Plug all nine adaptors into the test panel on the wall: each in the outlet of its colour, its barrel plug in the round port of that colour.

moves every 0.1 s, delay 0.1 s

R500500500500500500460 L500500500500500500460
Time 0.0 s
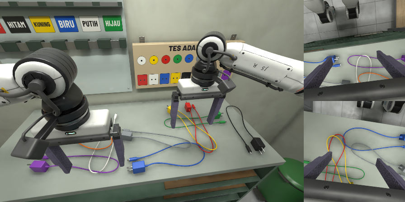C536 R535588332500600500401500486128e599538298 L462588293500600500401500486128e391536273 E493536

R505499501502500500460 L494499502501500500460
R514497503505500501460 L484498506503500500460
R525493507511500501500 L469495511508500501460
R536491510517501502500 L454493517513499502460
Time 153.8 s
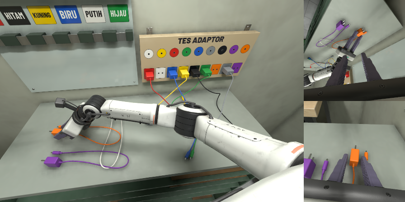C543 R401619326423564505507501600027e526574308 L389562290538573557418498557040e371538182 E478543

hold
hold
hold
R500487499
R502473499
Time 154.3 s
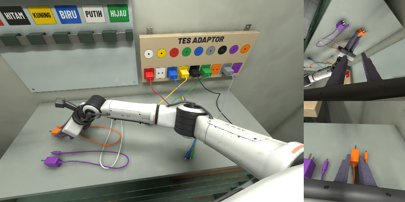C543 R401619326424564505507501600023e526574308 L389562290538573557418498557040e371538182 E478543

R512460500498501501500
R526456501496502503500
R541461502494502505500
R553471503492502507500
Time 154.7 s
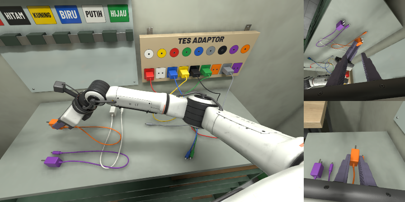C543 R409602326422562504509504600023e533570313 L389562290538573557418498557040e371538182 E478543

R560479504490503508500
R561483505489504509500
R561484505488504509500
R560484505487504510500
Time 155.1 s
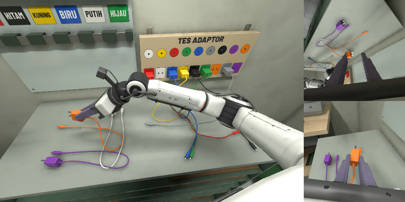C543 R435592328415552501513520597023e561573316 L389562290538573557418498557040e371538182 E478543

R560484506486505510500
R560484507486506510500
R560484507486506510500
R560484508485507510500
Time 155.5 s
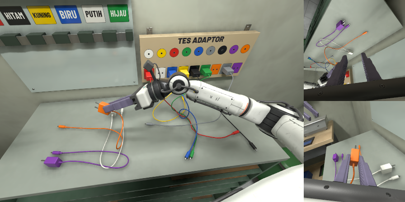C543 R461585331408539499516541590023e589574308 L389562290538573557418498557040e371538182 E478543

R560484509485507510500
R559485509485508510500
R556486508485508510500
R554488508486508509500
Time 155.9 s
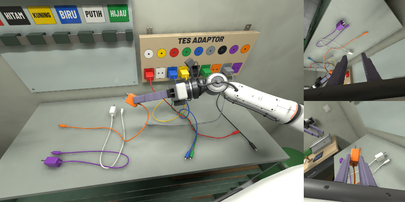C543 R487578335403526502518563576023e612568293 L389562290538573557418498557040e371538182 E478543

R546491507489508507500
R535494506492507505500e521474478
R529495506493505505500e515480482
R528495506493505505500e511493480
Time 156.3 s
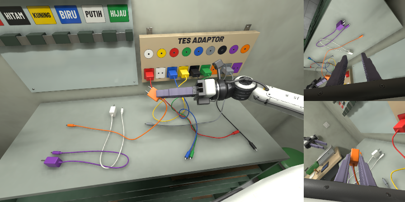C543 R505574338402517509519575563023e624557281 L389562290538573557418498557040e371538182 E478543

R531495505492506505500e508511473
R538495505491507505500e505527463
R546495506490509506500e503528458
R553496507489511507500
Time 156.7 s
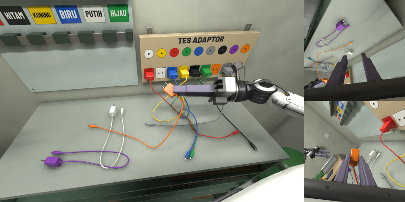C543 R520572340402512517519584551023e628561269 L389562290538573557418498557040e371538182 E478543

R559497507488512507500
R562497507488512508500
R564498507489512508500
R564500507489513508500
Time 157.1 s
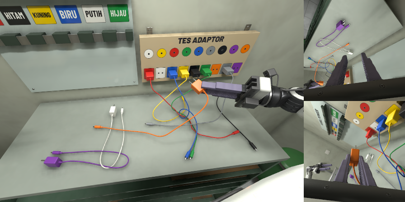C543 R546570343406505533517593532023e629568250 L389561290538573557418498557040e371538182 E478543

R565501506490513507500
R565502508491513507500e494508481
R564504512491512507500e495507491
R554511525492511507500
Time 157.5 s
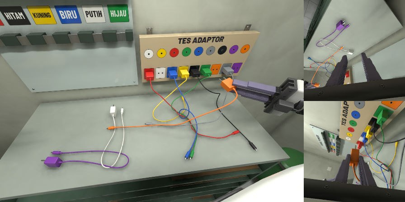C543 R574571347413502550511598516023e627571239 L389562290538573557418498557040e371538182 E478543

R539519540493511507500
R518525551493510506500
R500527556494510505500
R491523553495508503500
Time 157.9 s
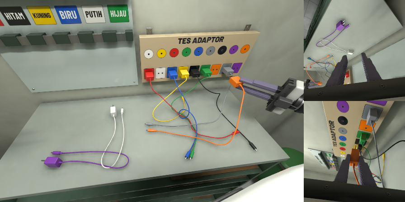C543 R587579364421500561503600504023e627573247 L389562290538573557418498557040e371538182 E478543

R490516546497506502500
R492509537498504501500
R494504528
R496501517
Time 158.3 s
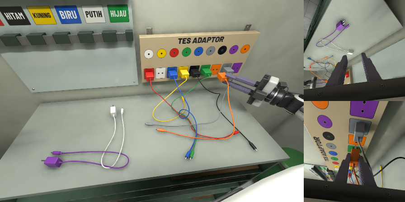C543 R583585383426500567500600500023e624575262 L389562290538573557418498557040e371538182 E478543

hold
R499500501
hold
hold
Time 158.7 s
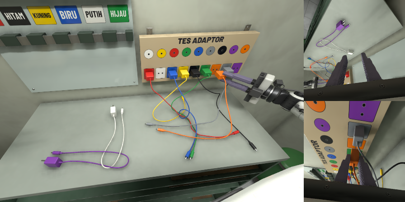C543 R583585386426500567500600500023e623575267 L389562290538573557418498557040e371538182 E478543

hold
hold
R499501500
hold
R500501500
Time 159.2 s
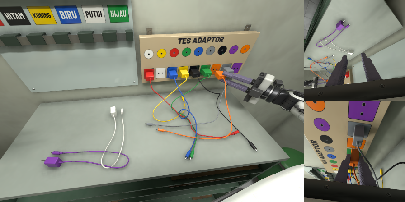C543 R582585386426500567500600500023e623575266 L389562290538573557418498557040e371538182 E478543

hold
hold
R499499504
R499498508
R499498510
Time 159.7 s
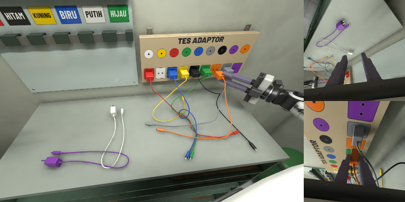C543 R582585386426500567500600500023e622575267 L389562290538573557418498557040e371538182 E478543

R499500510
R499500510
R499499510
hold
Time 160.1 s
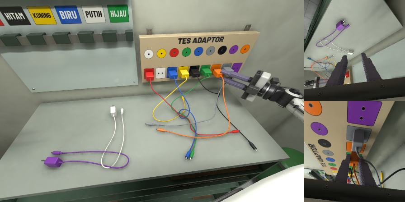C543 R582585390426500567500600500023e621575272 L389562290538573557418498557040e371538182 E478543

hold
hold
R499500507
R499500509
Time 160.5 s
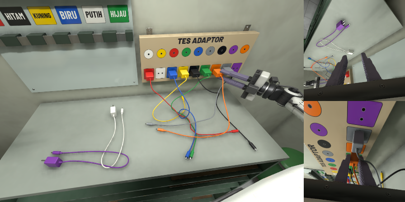C543 R582585391425500566500600500023e621574273 L389562290538573557418498557040e371538182 E478543

R499499511
R499499510
R499499510
R498500512
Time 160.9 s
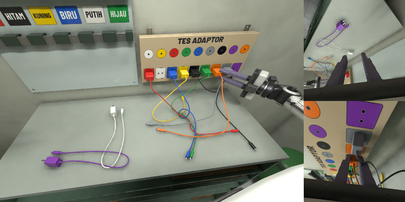C543 R581585393425500566500600500023e620574275 L389562291538573557418498557040e371538182 E478543

R498500514
R497500517
R497500519
R496500520 L499502503
